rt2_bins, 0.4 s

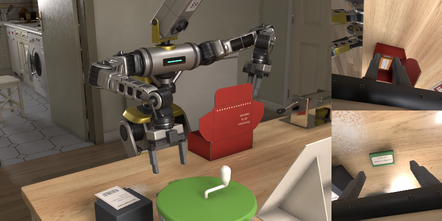R 592 -346 868, 19 1 -98, -6 100 0, 98. L 377 208 972, 0 -26 -97, 100 2 0, 28. Base. Camera 1569 -971 1397, -81 51 -29, 54 84 -3

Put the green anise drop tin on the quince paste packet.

0 137 122 127 130 126 114 29 128 128 128 128 128 128 189 128 128 128
